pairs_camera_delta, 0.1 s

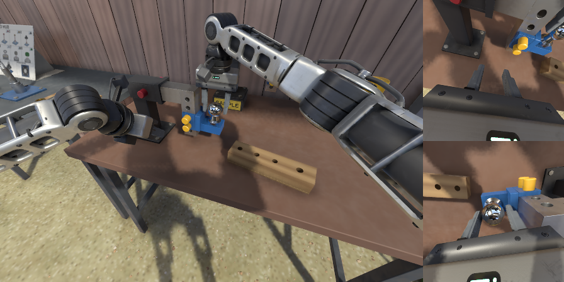R 12 -102 531, -5 74 67, -98 -17 12, 53. L -167 -27 483, 21 12 97, 95 20 -23, 40. Base. Camera 417, 0 -76 -65

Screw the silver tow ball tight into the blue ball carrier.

R: position x=+0 y=+0 z=+0 rotation rx=+1.0 ry=-20.6 rz=-18.9 | L: position x=+0 y=+0 z=+0 | base forward=+0 left=+0 turn_left=+0.0
